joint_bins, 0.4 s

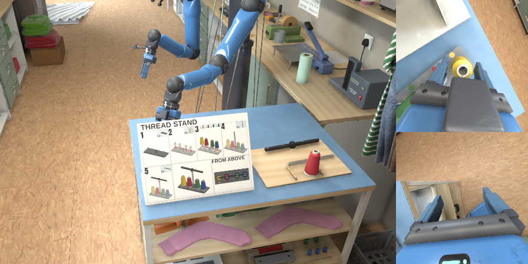R joints 6 -9 135 1 -102 -146, 430 -246 953, 41 -2 -91, -58 -78 -24, 94. L joints 5 45 54 -5 -71 10, 783 299 951, 46 12 -88, 25 -97 0, 64. Torso joints 698. Base. Camera 1669 1296 1836, -62 -56 -54, -68 74 2

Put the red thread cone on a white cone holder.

128 128 128 128 128 128 255 128 129 137 128 118 127 175 128 128 128 128
